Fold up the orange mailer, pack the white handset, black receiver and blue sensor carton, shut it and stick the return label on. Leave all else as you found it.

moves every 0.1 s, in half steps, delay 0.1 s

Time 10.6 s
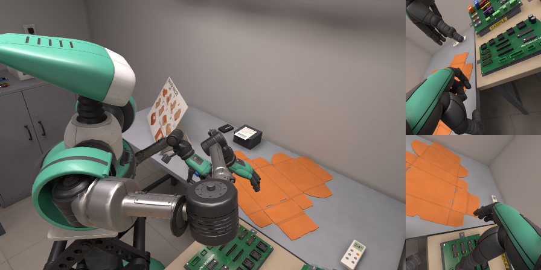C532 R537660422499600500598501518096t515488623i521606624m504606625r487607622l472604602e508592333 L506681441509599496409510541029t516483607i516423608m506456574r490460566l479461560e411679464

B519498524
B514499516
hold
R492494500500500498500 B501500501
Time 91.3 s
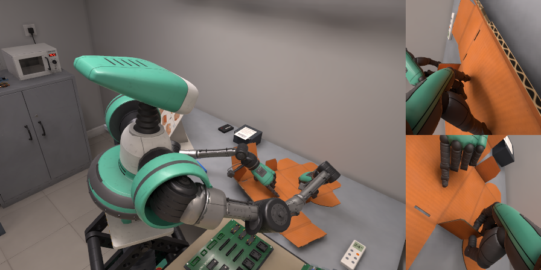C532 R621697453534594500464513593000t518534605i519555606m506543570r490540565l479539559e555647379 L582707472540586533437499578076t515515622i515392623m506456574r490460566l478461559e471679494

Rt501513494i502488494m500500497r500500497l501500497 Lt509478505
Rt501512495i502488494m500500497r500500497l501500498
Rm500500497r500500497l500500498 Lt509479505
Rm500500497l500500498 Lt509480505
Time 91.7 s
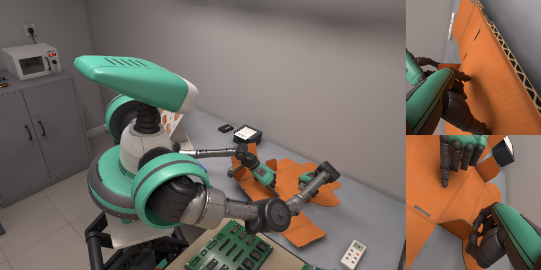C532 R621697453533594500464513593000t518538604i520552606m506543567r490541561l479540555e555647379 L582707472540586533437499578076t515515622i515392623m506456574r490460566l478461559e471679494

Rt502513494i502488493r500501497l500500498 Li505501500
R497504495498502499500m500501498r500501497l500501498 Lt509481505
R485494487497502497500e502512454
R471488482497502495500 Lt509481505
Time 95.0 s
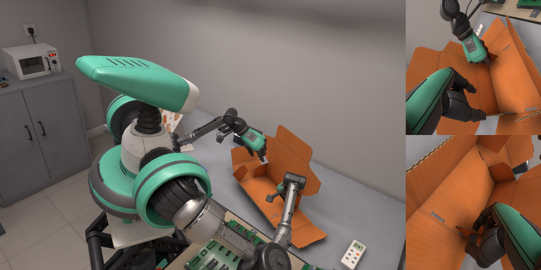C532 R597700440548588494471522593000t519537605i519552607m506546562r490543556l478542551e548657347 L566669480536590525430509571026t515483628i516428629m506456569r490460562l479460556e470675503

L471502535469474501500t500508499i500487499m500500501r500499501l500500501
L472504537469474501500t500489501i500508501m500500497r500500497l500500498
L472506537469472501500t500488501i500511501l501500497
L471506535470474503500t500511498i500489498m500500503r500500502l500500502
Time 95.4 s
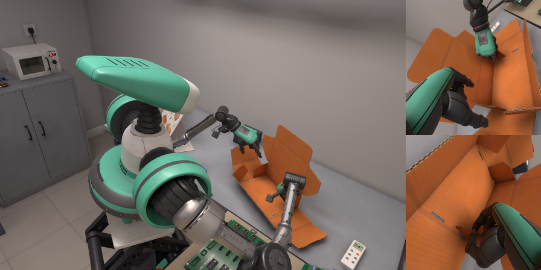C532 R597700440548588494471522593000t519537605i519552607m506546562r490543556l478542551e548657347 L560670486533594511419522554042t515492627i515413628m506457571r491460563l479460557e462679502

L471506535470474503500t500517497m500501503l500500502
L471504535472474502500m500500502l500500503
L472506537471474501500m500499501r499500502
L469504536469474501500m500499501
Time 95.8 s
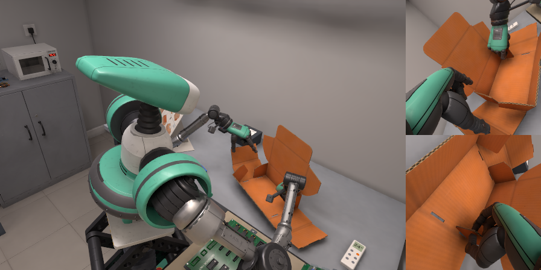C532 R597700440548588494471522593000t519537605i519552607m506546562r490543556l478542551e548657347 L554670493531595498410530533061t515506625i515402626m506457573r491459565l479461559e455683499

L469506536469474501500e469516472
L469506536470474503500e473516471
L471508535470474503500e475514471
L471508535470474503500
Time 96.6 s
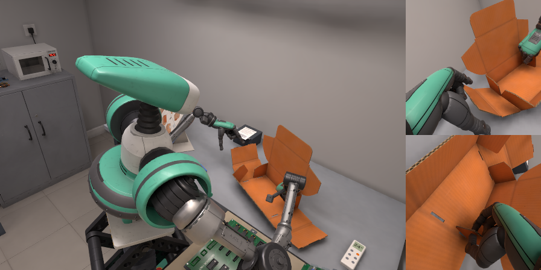C532 R597700440548588494471522593000t519537605i519552607m506546562r490543556l478542551e548657348 L542672506537588470407534485063t515507624i515402626m506456574r490460566l479461559e443689489

L482552521482484502500e448502488
Rt500515493 L485578516490490502500
L495598505
L501594498e463502474
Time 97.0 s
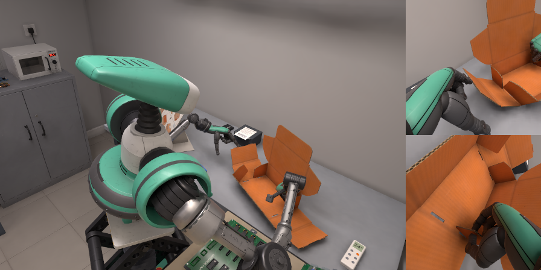C532 R597700440548588494471523593000t519537605i519552607m506546562r490543556l478542551e548657348 L538683509539585464409530472063t515507624i515401626m506456574r490460566l479461559e434689485

L505558495500500500500e475500491
hold
hold
hold
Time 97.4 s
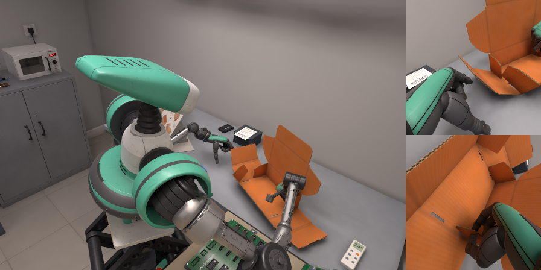C532 R597700440548588494471522593000t519537606i519552607m506545562r490543556l478542551e548657348 L538694508539584464409530471063t515507624i515401626m506456574r490460566l479461559e429690482

hold
hold
L500498498
L499496496
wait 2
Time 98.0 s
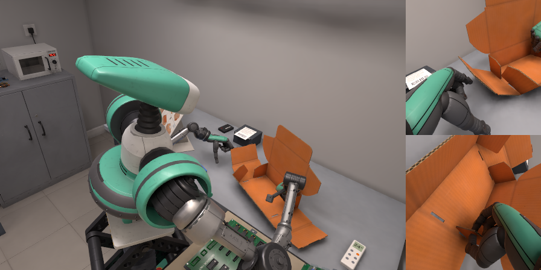C532 R597700440548588494471522593000t519537606i519552607m506545562r490543556l478542551e548657348 L538693508539585464409530472063t515507624i515401626m506456574r490460566l479461559e429690482

hold
Lm500500501
Lt500501500i502497499m499500510
Lt500503500i505495499m499488533
Lt500504499i507493498m499467546
Lt500504499i506493498m501446539
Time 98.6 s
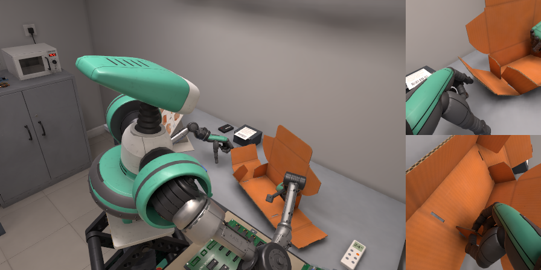C532 R597700440548588494471522593000t519537606i519552607m506545562r490543556l478542551e548657348 L538693508539585464409530472068t515509624i519400626m505453595r490460566l479461559e429690482

Lm501450520
hold
Lm501485500
hold
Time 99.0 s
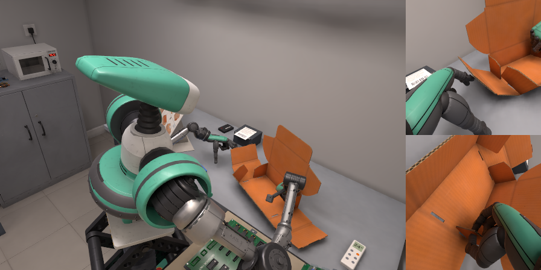C532 R597700440548588494471522593000t519537606i519552607m506545562r490543556l478542551e548657348 L538693508539585464409530472096t515512623i523397625m506399626r490460566l479461559e429690482

L506496488498498492500m500497500e488500493
L512488464493492477500e466498477
L520482444487486464500t500499500i501498499m500501500e448494463
L524480435484484459500e446492461
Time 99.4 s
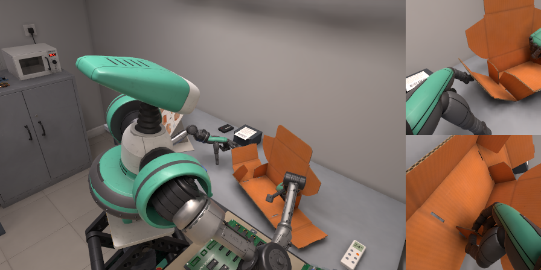C532 R597700440548588494471522593000t519537606i519551607m506545562r490543556l478542551e548657347 L540691504548579463413538468096t515512623i523397625m506394626r490460566l479461559e426690480

L527480430482490457500t500501500i501497499m500499500e456492469
L528486428480500457500t500501500e472494484
L533488429484506465500i500494498
Rt500516492 L535492428492504475500i500495498e503500495
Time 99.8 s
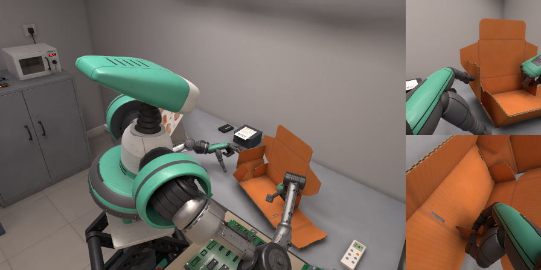C532 R597700440548588494471522593000t519537606i519551607m506545562r490543556l478542551e548657348 L546687489570557457428556458096t515512623i524397625m506394626r490460566l479461559e418688474

L534494435498506484500t500497501i500499500m500503500e508500517
L530498454506512488500i501501500e511496549
L527500475510518489500t501500500i501505501m500505500
L527500485510522491500t500501500m500504500
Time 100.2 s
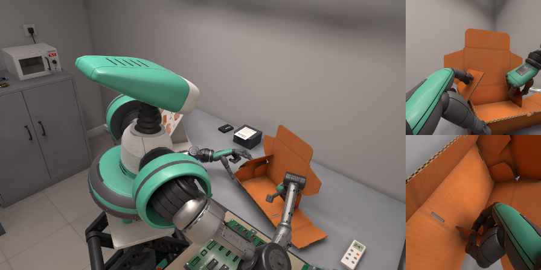C532 R597700440548588494471522593000t519537606i519552607m506545562r490543556l478542551e548657348 L552686478573549453433564462096t515511624i523395624m506396625r490460566l479461559e419688477

L524500488510520491500i501508501m500504500
L519500493509518496500m500505500
L513502495508514498500i500506500m500505500
L512500499508514500500i500505500m500505500
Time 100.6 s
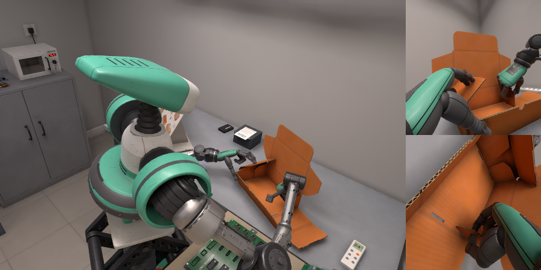C532 R597700440548588494471522593000t519537606i519552607m506545562r490543556l478542551e548657347 L555686476569549447432569475096t516512623i524402625m506401625r490460566l479461559e424688485

L510502500508512500500t500496501i500502500m500501500
L510502500508512500500t500492502i500502500m500502500r500500499l500500499
L512502499508512500500i500501501m500502500r500500498l500500498
L514502499508514500500t499491502i500506500m500507500r500500497
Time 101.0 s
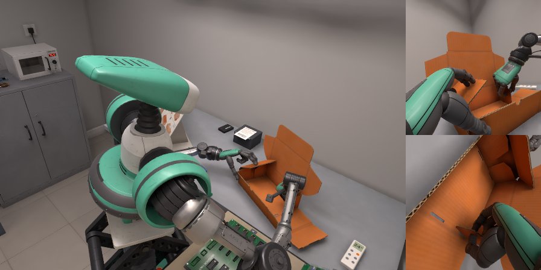C532 R597700440548588494471522593000t519537606i519552607m506545562r490543556l478542551e548657348 L557686476565552444431570484089t516508624i524406625m506403625r490460566l478461559e428688488

L514502497510516506500
L514506491513520520500i500504500
L512508491514518525500l501500499
L507506496510510518500r500499499
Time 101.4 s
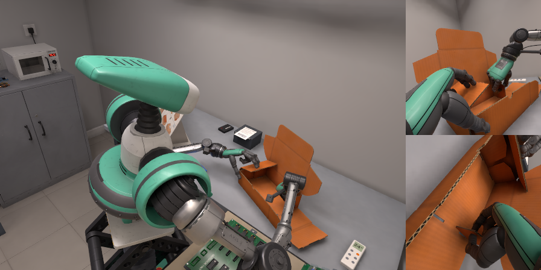C532 R597700440548588494471522593000t519537606i519552607m506545562r490543556l478542551e548657348 L559686475554560441424566498079t516503625i523411625m506408625r490460563l478461557e433686494

hold
hold
hold
R500510498 L500504502495492503500
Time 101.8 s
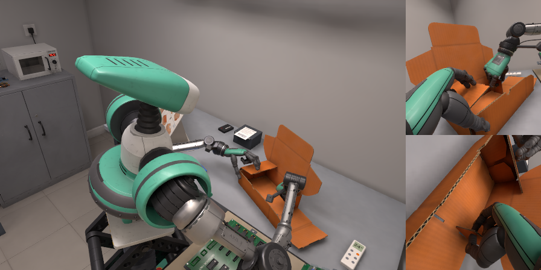C532 R597700440548588494471522593000t519537606i519552607m506545562r490543556l478542551e548657348 L559687475549565442421562502077t516502626i523411626m506408625r490459563l479461557e435684500

R502508500 L499506504489482507500
R502504500 L497510507485474508500
R504502499 L496510507485472508500
L496510507485470506500
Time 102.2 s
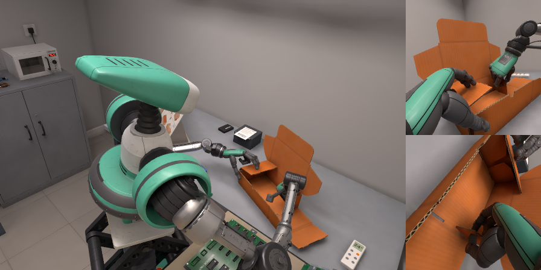C532 R597700440548588493471523593000t519537606i519552607m506545563r490543556l478542551e548657348 L558688476554562444420559488077t516501626i523411626m507408625r490459563l479461557e432684498

L496508509485468506500
L496508509485466506500
L496508509487468505500
L497514507489474513500
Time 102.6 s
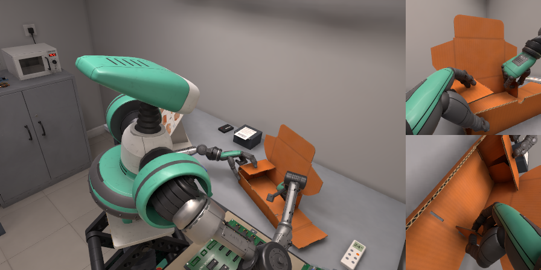C532 R598699440547588493471523593000t518537606i519552607m506545563r490543556l478542551e548657348 L557689477564559450423554465077t515501626i523411626m507408625r490459562l479461556e427688487

L501518504490484521500e510514438
L502516501494492518500e511508469
L503514503t500497500i500502500m498505500
Lt500496501i500503500
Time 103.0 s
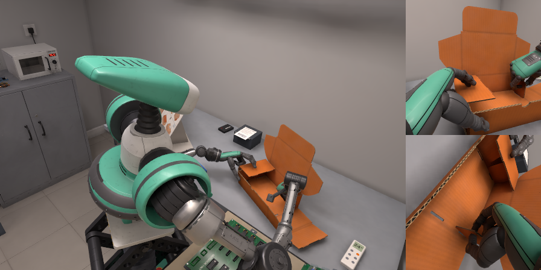C532 R598699440548588494471523593000t518537606i519552607m506545563r490543556l478542551e548657348 L557690478564561453423546455077t515501626i523411626m510406624r490459562l479461556e428690475

Lt500495501i500503500m496507501r500500499l500500499
Lt500494501i500503500m496508501
L502510501t500495500i500501500m497507501
L503506503t500500499i500495500m498502501r500500502l500500502e501500506
L505504503t500505499i500489500m496497501e502498510
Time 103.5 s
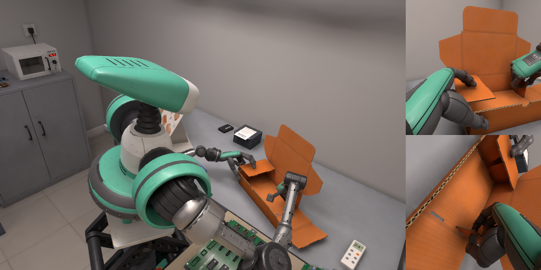C532 R598699440548588494471523593000t518537606i519552607m506545563r490543556l478542551e548657348 L557690478564561454423546455073t515498626i523415626m510406625r490459562l479460556e427690475

Lt500507498i500488499m496496500r500499503l500500503e502498508
Lm497495500r500500502
Li500497500m497497500r500500502
Lm497499500r500501502l501500501
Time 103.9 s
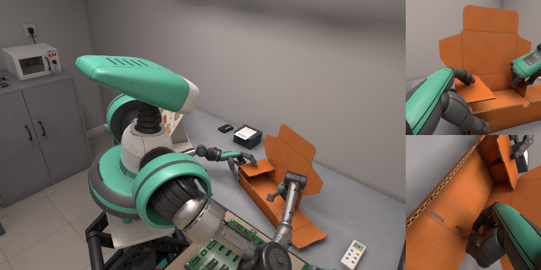C532 R598699440548588493471523593000t518537606i519552607m506545563r490543556l478542551e548657348 L557690478563562453423545455087t515504625i523403625m508402625r490459564l478461558e427690477

Lm496500500r500501502
Lt500493500i500507500m498507500
Lt500487501i500511500m499513501r500500501
L502504500t500487500i500510499
Lt500496500i500511499m499513500
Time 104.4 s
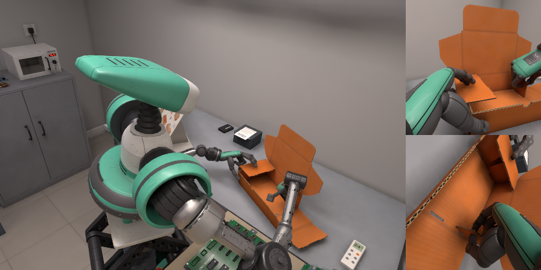C532 R598699440548588493471523593000t518537606i519552607m506545563r490543556l478542551e548657348 L557690478563562453423545455080t515499624i523408626m507400625r490460566l479461559e428690477

Lt500502500i500511500m499512500
Li500506500m499512500
Li500505500m499512500
Li500502500m499512500
